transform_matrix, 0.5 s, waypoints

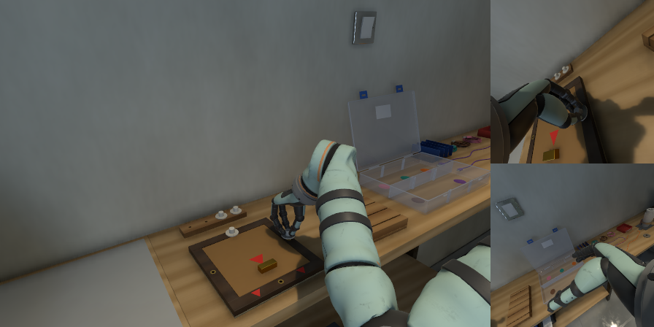R 375 -84 382, 23 78 -58, 88 -42 -22, 81, tips 13 -10 103, 18 89 104, 3 90 105. L 409 501 40, 0 0 -100, -77 -64 0, 4, tips 11 -29 104, 21 -45 105, 5 -46 105. Base. Camera -121 669 413, 92 -14 -37, -17 -98 -5
right matrix: 0.412 0.881 0.232 0.375 0.457 -0.420 0.784 -0.084 0.788 -0.217 -0.576 0.382; gripper: 0.081; thumb: 0.013 -0.010 0.103; index: 0.018 0.089 0.104; middle: 0.003 0.090 0.105
left matrix: 0.635 -0.772 -0.001 0.409 -0.772 -0.635 0.004 0.501 -0.004 -0.002 -1.000 0.040; gripper: 0.004; thumb: 0.011 -0.029 0.104; index: 0.021 -0.045 0.105; middle: 0.005 -0.046 0.105
base: 0.000 0.000 0.000

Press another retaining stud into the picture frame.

right matrix: 0.411 0.881 0.233 0.375 0.456 -0.420 0.784 -0.084 0.789 -0.217 -0.575 0.382
left matrix: 0.635 -0.772 -0.001 0.407 -0.772 -0.635 0.004 0.501 -0.004 -0.002 -1.000 0.033; gripper: 0.000; thumb: 0.015 -0.040 0.101; index: 0.019 -0.038 0.103; middle: 0.005 -0.043 0.103
